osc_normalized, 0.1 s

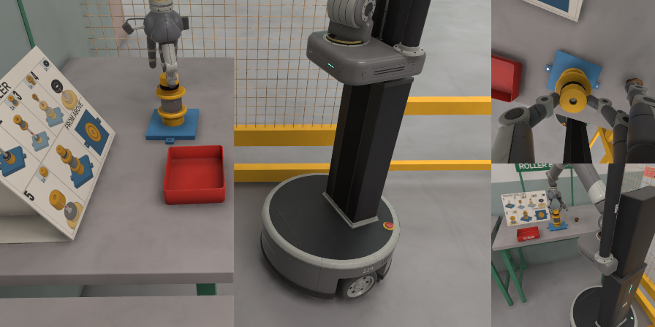R 652 32 1025, 0 0 -100, -5 -100 0, 45, tips 0 -35 175, 30 100 174, 0 33 177, -30 95 176. Camera 850 1088 1490, -31 -75 -59, -93 37 1

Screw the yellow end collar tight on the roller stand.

[0.000, 0.001, -0.003, 0.002, 0.001, -0.327, 0.60, 0.000, -0.021, 0.008, 0.000, 0.000, 0.000, 0.000, 0.034, 0.017, 0.000, 0.000, 0.000]
